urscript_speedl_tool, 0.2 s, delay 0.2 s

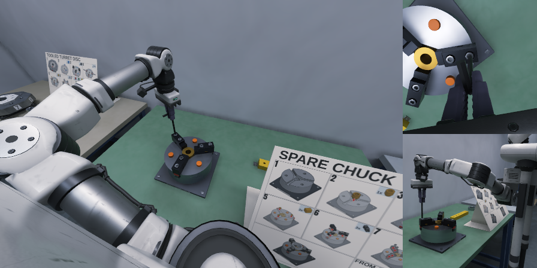R -130 347 468, 0 100 0, -68 0 74, 8. Base. Camera 613, 0 70 72, 100 0 0

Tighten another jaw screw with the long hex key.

speedl(in_tool([0.000, -0.008, 0.001, 0.00, 0.01, -2.16]), a=5)
rq_move(255)
set_base([0.000, 0.000, 0.00])
